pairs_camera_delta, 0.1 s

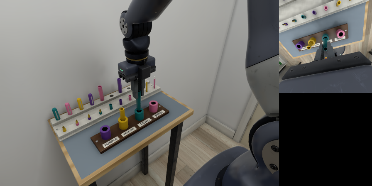R -4 1 577, 3 82 57, 79 -37 49, 14. Base. Camera 434, -3 -82 -57

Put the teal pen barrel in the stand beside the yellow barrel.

position x=+0 y=+0 z=-1 grip=-14 | base forward=+0 left=+0 turn_left=+0.0
